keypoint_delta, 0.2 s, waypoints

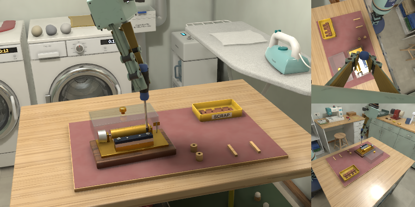R -54 408 1068, 30 95 -9, -22 -2 -97, 30. Camera 652, -1 41 91, 100 3 0

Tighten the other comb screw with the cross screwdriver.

R499496491492499487514501545
